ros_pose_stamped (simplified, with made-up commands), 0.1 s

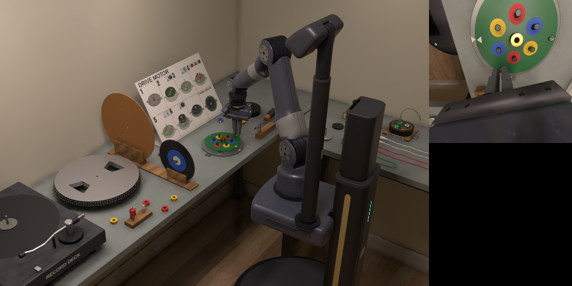R 432 -198 49, 0 0 -100, 98 19 0, 8. Base. Camera -624 1637 1261, 46 -72 -51, -84 -54 0
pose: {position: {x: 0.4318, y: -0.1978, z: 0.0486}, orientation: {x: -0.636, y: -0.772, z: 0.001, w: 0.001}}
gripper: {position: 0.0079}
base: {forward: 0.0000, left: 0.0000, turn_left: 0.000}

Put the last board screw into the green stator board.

pose: {position: {x: 0.4317, y: -0.1987, z: 0.0462}, orientation: {x: -0.636, y: -0.772, z: 0.001, w: 0.001}}
gripper: {position: 0.0002}
